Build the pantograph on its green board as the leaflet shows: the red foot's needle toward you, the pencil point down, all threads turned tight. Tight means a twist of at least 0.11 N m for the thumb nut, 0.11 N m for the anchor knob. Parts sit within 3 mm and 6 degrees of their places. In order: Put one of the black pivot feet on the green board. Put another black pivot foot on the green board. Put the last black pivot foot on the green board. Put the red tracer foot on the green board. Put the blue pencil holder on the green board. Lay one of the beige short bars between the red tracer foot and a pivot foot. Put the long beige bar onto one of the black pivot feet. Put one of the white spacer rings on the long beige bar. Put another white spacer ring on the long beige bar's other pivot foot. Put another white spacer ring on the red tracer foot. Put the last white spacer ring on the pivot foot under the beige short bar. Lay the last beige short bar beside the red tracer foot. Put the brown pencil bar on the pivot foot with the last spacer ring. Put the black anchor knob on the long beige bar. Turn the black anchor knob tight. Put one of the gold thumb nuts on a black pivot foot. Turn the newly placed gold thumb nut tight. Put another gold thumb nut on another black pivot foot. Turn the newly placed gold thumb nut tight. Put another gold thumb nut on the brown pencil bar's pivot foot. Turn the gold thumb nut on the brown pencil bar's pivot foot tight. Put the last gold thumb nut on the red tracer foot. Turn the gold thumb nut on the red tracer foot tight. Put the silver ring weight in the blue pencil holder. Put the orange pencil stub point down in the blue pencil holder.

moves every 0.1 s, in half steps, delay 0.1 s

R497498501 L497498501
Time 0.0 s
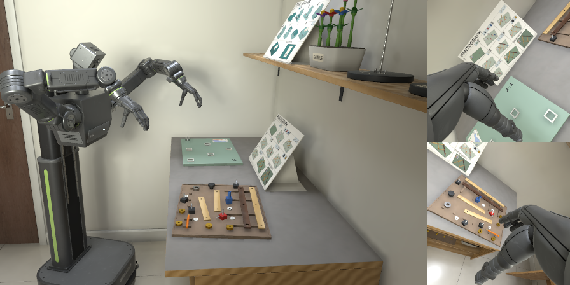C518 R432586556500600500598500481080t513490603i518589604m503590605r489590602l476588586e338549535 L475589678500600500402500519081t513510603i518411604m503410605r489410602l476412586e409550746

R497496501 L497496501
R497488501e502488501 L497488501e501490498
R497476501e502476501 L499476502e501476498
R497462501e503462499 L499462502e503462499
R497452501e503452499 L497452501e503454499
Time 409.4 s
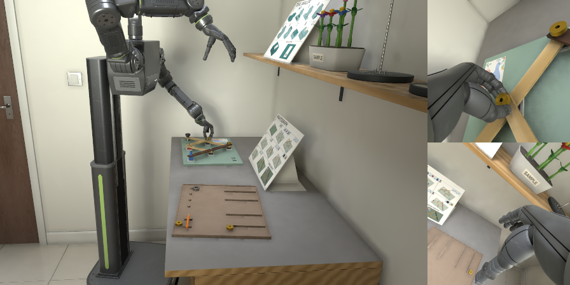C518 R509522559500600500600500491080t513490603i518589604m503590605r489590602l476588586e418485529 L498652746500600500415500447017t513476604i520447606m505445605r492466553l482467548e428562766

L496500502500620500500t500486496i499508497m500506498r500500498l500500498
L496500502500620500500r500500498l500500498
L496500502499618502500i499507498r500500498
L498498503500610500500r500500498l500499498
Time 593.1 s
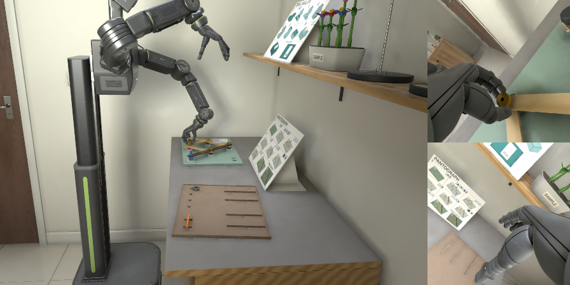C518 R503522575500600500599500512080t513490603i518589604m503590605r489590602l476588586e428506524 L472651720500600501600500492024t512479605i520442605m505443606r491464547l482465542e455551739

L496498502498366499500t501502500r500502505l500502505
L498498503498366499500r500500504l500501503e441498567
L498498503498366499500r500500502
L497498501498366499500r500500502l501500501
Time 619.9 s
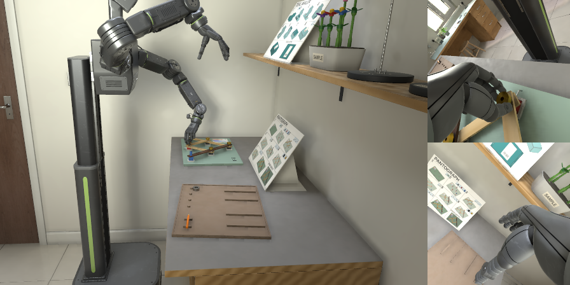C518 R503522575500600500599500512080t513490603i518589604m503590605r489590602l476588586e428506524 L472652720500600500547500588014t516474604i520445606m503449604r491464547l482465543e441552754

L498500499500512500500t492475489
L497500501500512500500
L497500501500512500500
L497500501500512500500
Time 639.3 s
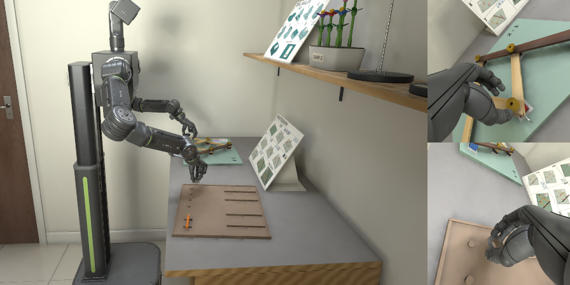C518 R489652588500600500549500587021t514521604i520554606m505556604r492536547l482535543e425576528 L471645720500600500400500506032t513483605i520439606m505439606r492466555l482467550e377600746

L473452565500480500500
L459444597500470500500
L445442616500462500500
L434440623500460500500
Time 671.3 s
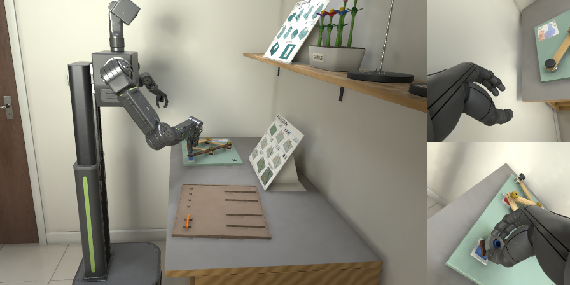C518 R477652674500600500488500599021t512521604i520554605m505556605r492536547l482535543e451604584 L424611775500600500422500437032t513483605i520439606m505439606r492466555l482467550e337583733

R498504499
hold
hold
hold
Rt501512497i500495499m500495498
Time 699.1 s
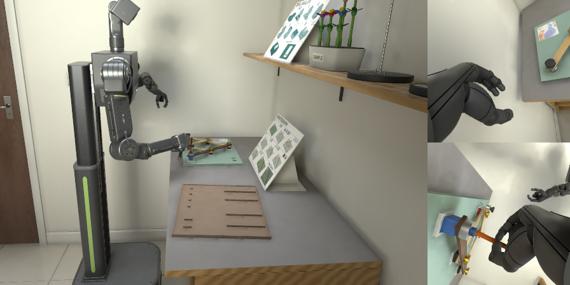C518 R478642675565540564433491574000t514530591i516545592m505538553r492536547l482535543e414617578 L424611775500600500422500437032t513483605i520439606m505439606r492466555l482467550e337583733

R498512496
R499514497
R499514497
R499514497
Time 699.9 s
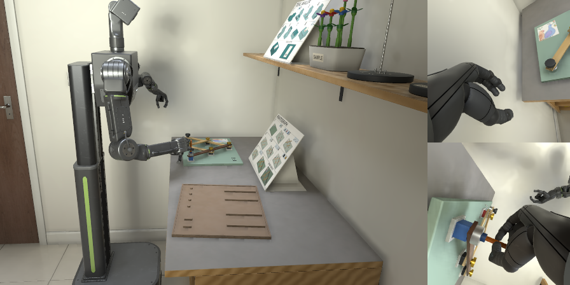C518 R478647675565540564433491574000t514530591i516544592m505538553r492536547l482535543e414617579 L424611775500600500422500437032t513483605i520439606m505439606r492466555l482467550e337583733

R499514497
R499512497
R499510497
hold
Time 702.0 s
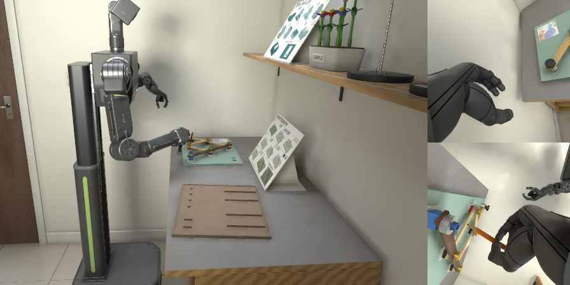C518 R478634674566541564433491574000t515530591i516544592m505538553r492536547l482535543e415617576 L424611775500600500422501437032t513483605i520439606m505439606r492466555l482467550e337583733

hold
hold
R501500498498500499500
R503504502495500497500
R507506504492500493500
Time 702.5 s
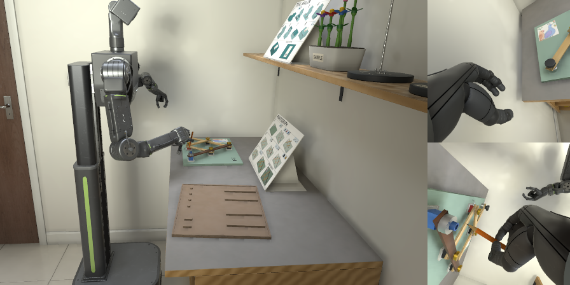C518 R478634675566541564433492574000t515530591i516544592m505538553r492536547l482535543e415617576 L424611775500600500422501437032t513483605i520439606m505439606r492466555l482467550e337583733

R506508506491500492500
R507508504492500493500
R505508503492500493500
R503510502
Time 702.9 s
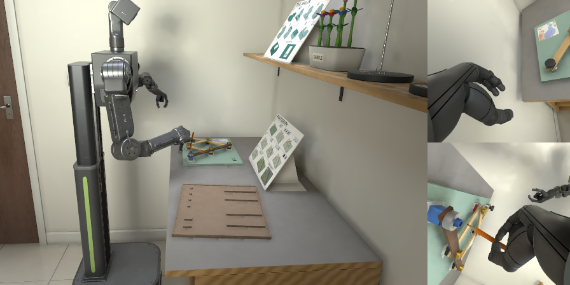C518 R479636676567541562433498574000t515530591i516544592m505538553r492536547l482535543e417617578 L424611775500600500422501437032t513483605i520439606m505439606r492466555l482467550e337583733

R502510501
R500512500498500499500
R499512497
R499514497
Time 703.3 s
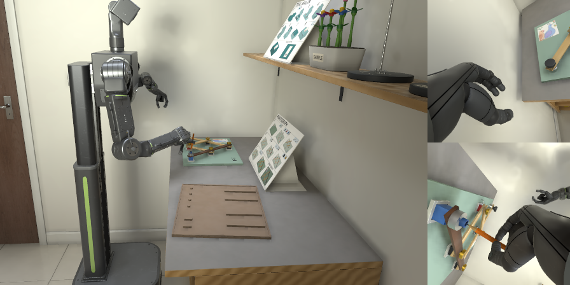C518 R479638676568541561433501574000t515530591i516544592m505538553r492536547l482535543e417617578 L424611775500600500422501437032t513483605i520439606m505439606r492466555l482467550e337583733

R498514496
R496512495
R492508493
R492508490
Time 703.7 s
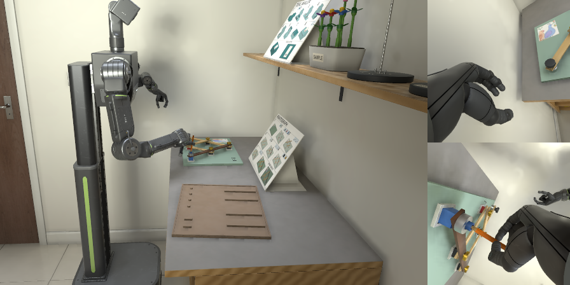C518 R479640676568541561433501574000t515530591i516544592m505538553r492536547l482535543e417617578 L424611775500600500422500437032t513483605i520439606m505439606r492466555l482467550e337583733

R492508490
R493508491
R493510491
R494512494
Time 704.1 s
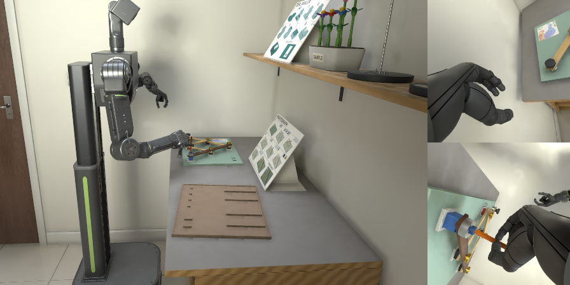C518 R478642675568541561433501574000t515530591i516544592m505538553r492536547l482535543e416617577 L424611775500600500422500437032t513483605i520439606m505439606r492466555l482467550e337583733

R496512495
R498512496
R499512497
R499514497
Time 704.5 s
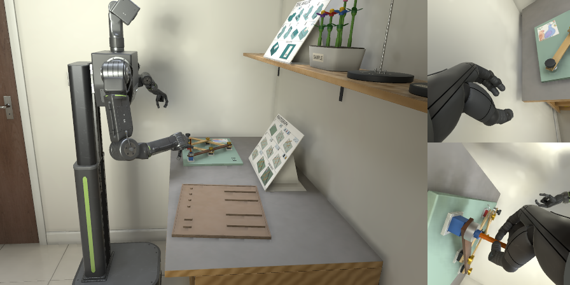C518 R477644674568541561433501574000t515530591i516545592m505538553r492536547l482535543e415617577 L424611775500600500422500437032t513483605i520439606m505439606r492466555l482467550e337583733

R498514499
R499514497
R499512497
R499512497e493504508
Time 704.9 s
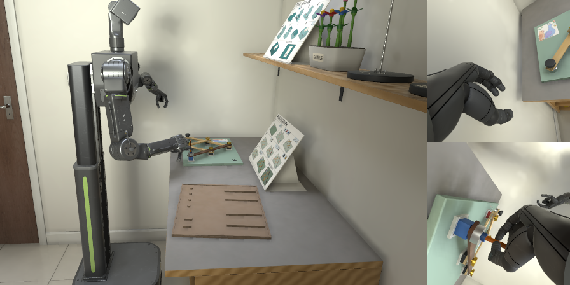C518 R477647674568541561433501574000t515530591i516545592m505538553r492536547l482535543e415617577 L424611775500600500422500437032t513483605i520439606m505439606r492466555l482467550e337583733

R499512497e493504508
R499514497e496502507
R498512499
R498510499
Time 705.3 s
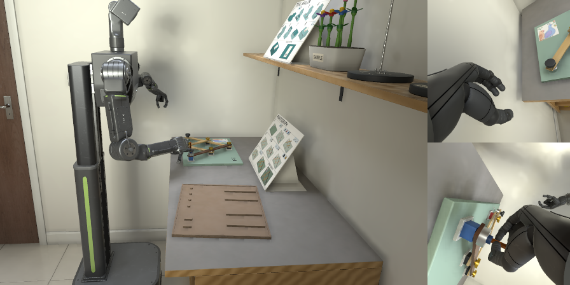C518 R477649674568541561433501574000t515530591i516545592m505538553r492536547l482535543e414617578 L424611775500600500422500437032t513483605i520439606m505439606r492466555l482467550e337583733

hold
R499500497
hold
hold
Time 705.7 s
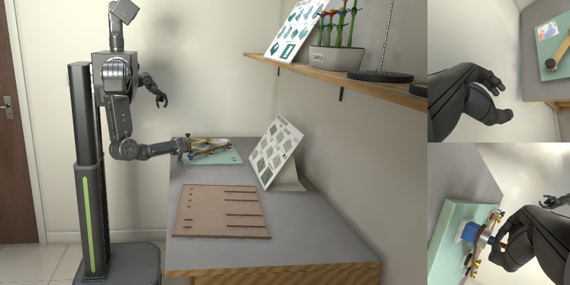C518 R477649675568541561433501574000t514530591i516545592m505538553r492536547l482535543e414617578 L424611775500600500422501437032t513483605i520439606m505439606r492466555l482467550e337583733

hold
hold
hold
R500488496
R500476496
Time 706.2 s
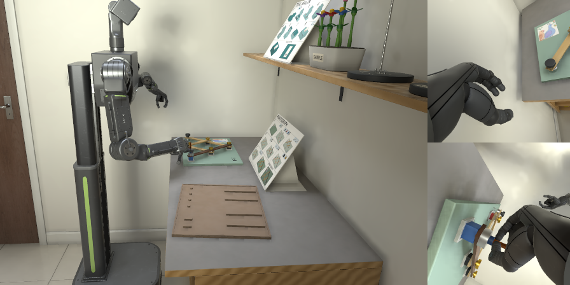C518 R477649675568541561433501574000t515530591i516545592m505538553r492536547l482535543e414617578 L424611775500600500422500437032t513483605i520439606m505439606r492466555l482467550e337583733

R499466497
R499464497
R499464497
R499464497
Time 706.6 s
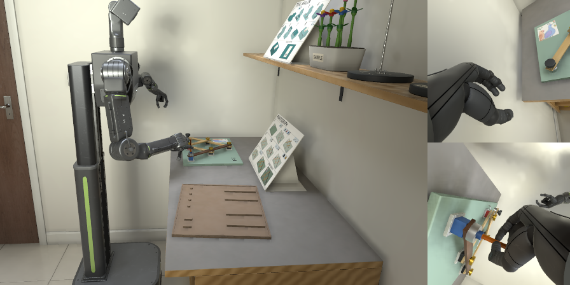C518 R477644674568541561433501574000t515530591i516545592m505538553r492536547l482535543e415617577 L424611775500600500422500437032t513483605i520439606m505439606r492466555l482467550e337583733

R499464497
R498466499
R498466499
R499468497
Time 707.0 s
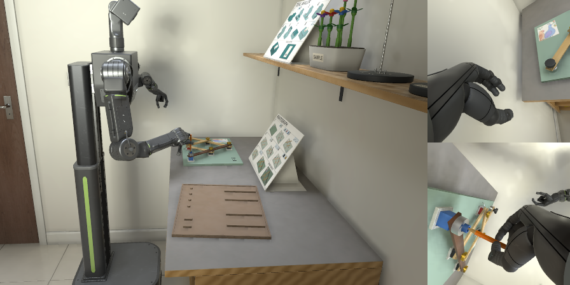C518 R477638674568541561433501574000t515530591i516545592m505538553r492536547l482535543e415617576 L424611775500600500422501437032t513483605i520439606m505439606r492466555l482467550e337583733

R499478497
hold
hold
hold
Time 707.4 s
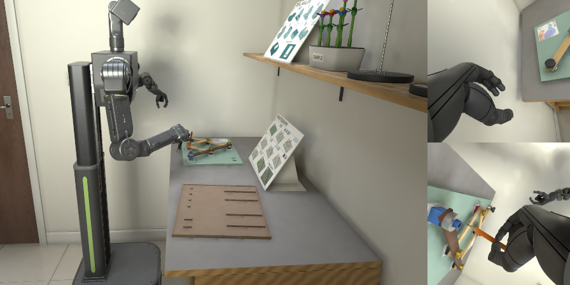C518 R477634674568541561433501574000t515530591i516544592m505538553r492536547l482535543e416616576 L424611775500600500422501437032t513483605i520439606m505439606r492466555l482467550e337583733

hold
R502502501
R505504503
R508506507501500498500
R509506505
R507508504
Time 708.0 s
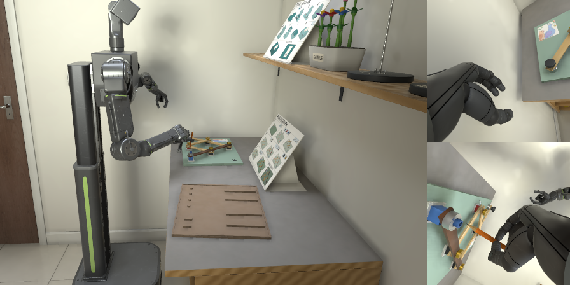C518 R478635675568541561433501574000t515530591i516544592m505538553r492536547l482535543e417617577 L424611775500600500422501437032t513483605i520439606m505439606r492466555l482467550e337583733

R505508503
R503510502
R503512499
R501512498
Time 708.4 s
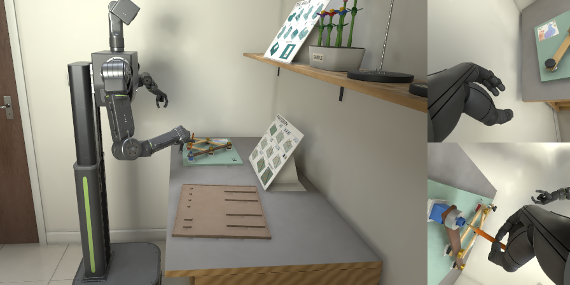C518 R479637676568540561433502574000t515530591i516544592m505538553r492536547l482535543e417617578 L424611775500600500422501437032t513483605i520439606m505439606r492466555l482467550e337583733

R499512497
R498512496
R496512495
R494510494
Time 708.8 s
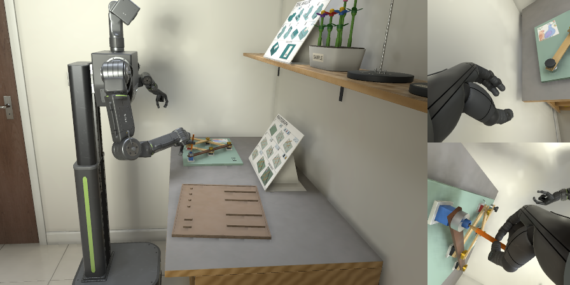C518 R479639676568540561433502574000t515530591i516544592m505538553r492536547l482535543e417617578 L424611775500600500422500437032t513483605i520439606m505439606r492466555l482467550e337583733

R493508491
R492508490
R492508490
R492510493e488502500
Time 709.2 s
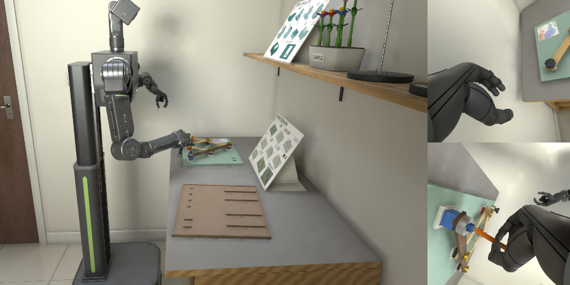C518 R478641675568540561433502574000t515530591i516544592m505538553r492536547l482535543e416617577 L424611775500600500422500437032t513483605i520439606m505439606r492466555l482467550e337583733

R494510494
R496512495
R498512496
R499512497
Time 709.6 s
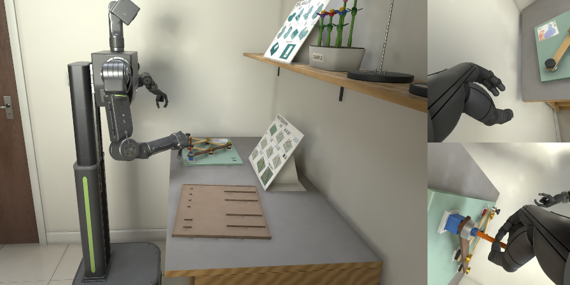C518 R477643675568540561433501574000t515530591i516544592m505538553r492536547l482535543e415617577 L424611775500600500422500437032t513483605i520439606m505439606r492466555l482467550e337583733

R499512497
R499512497
R499512497
R499514497
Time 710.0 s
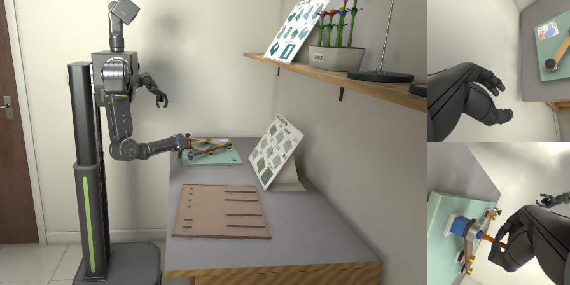C518 R477645675568540561433501574000t515530591i516544592m505538553r492536547l482535543e415617577 L424611775500600500422500437032t513483605i520439606m505439606r492466555l482467550e337583733

R499512497
R499512497
R499512497
R498514499
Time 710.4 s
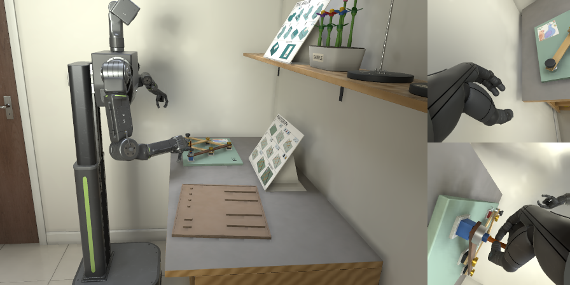C518 R477648675568540561433501574000t515530591i516545592m505538553r492536547l482535543e415617578 L424611775500600500422500437032t513483605i520439606m505439606r492466555l482467550e337583733

R498512499
R499508497
hold
hold
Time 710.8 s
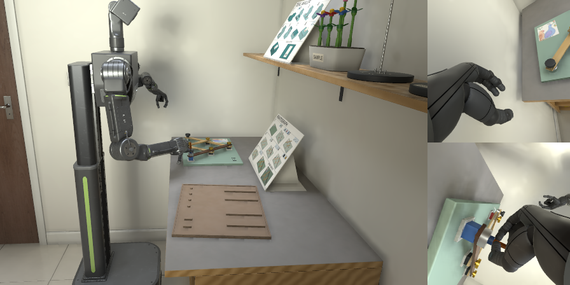C518 R478650675568540561433502574000t515530591i516545592m505538553r492536547l482535543e415617578 L424611775500600500422501437032t513483605i520439606m505439606r492466555l482467550e337583733

R499500497
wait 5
Rt501503499i501497498
R498498496t500501500i500499500
Rt500499500i500501500
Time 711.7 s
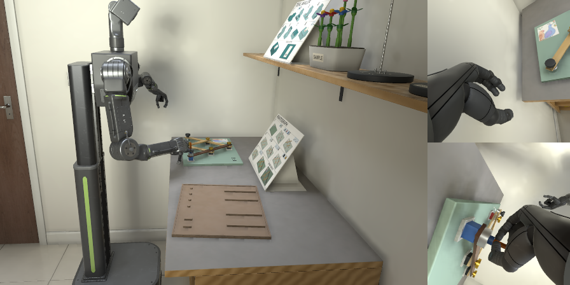C518 R478649675568540561433502574000t515530591i516545592m505538553r492536547l482535543e415617578 L424611775500600500422501437032t513483605i520439606m505439606r492466555l482467550e337583733

Rt500498500i500502500
Rt500497500i500503500
Rt500495500i499507500m500500502r500500501l500500501
Rt499491500i498511499m500499505r500498503
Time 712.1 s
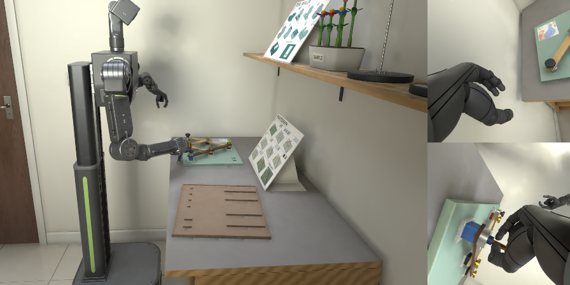C518 R477649674568540561433502574001t515528591i516547593m505538553r492536547l482535543e415617578 L424611775500600500422501437032t513483605i520439606m505439606r492466555l482467550e337583733

Rt499487499i498514499m500500505r500497504l500498504
Rt498486500i498516499m500500505r500499504l500499503
Rt499484506i499517504m500500504r500500503l501499504
Rt499485511i499518511r500500502l501499503
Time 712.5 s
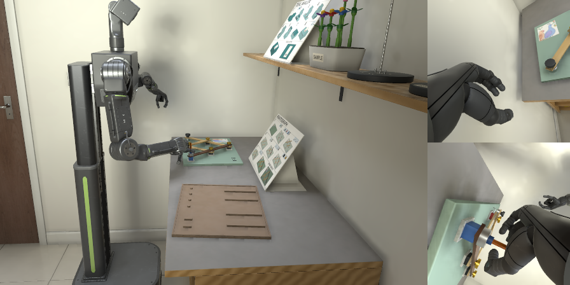C518 R477649674568540561433502574022t513515591i514562592m505537559r492534551l481533546e415617578 L424611775500600500422501437032t513483605i520439606m505439606r492466555l482467550e337583733

Rt501487512i499511512m500500502r500500502
Rt500493506i500505507m500500501r500500502
Ri500502502l500500501
Rr500500501
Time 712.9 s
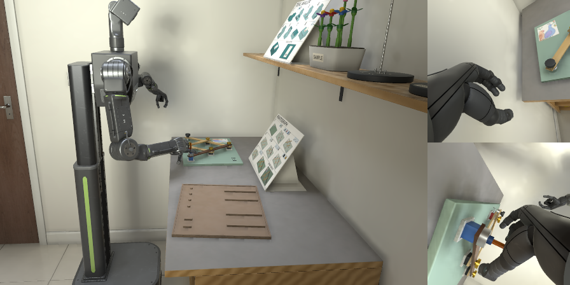C518 R477649674568540561433502574047t513498604i512579604m505537562r492534554l482533549e415617578 L424611775500600500422501437032t513483605i520439606m505439606r492466555l482467550e337583733

Ri500501500r500500501
R499498497
hold
R493494491
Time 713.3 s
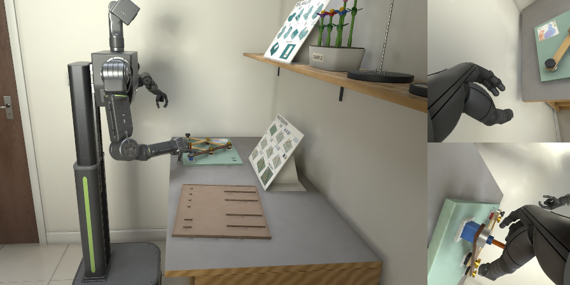C518 R477649674568540561433502574047t513499603i512581604m505537562r492534555l482533550e415617578 L424611775500600500422501437032t513483605i520439606m505439606r492466555l482467550e337583733

R481488482
R468480472
R460474465498500503500
R460460465492500509500
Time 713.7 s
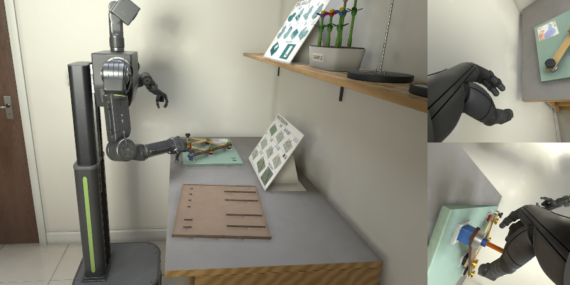C518 R474647671568541561433502574047t513498603i512581604m505537562r492534555l482533550e412616575 L424611775500600500422500437032t513483605i520439606m505439606r492466555l482467550e337583733

R465438472483498520500
R474418477472498532500e510498499
R481402484463500543500
R489402487459502545500
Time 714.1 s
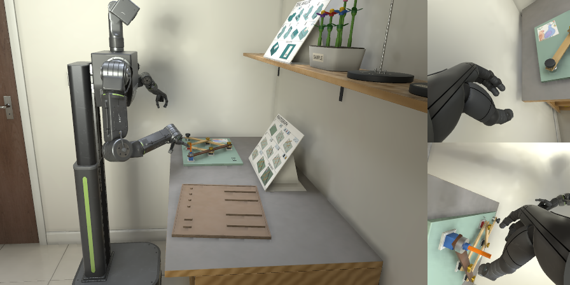C518 R467636666561556556432501573047t513498603i512581604m505537562r492534555l482533550e410615569 L424611774500600500422501437032t513483605i520439606m505439606r492466555l482467550e337583733

R494412490462502540500e595494531
R496436491470502531500e589488518
R499464495
hold
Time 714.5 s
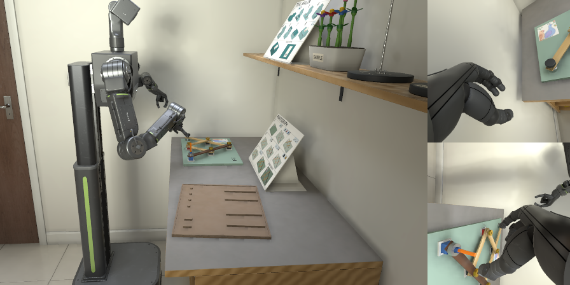C518 R466622664546580539433503574047t513498603i512581604m505537562r492534555l482533550e426614575 L424611775500600500422500437032t513483605i520439606m505439606r492466555l482467550e337583733

R497496498
hold
R498498499
hold
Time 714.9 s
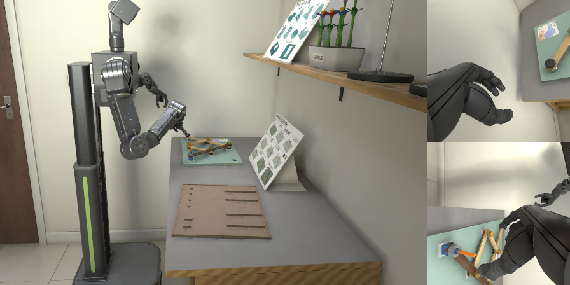C518 R466622664545580539433502574047t513498603i512581604m505537562r492534555l482533550e426614575 L424611775500600500422501437032t513483605i520439606m505439606r492466555l482467550e337583733

hold
hold
hold
hold
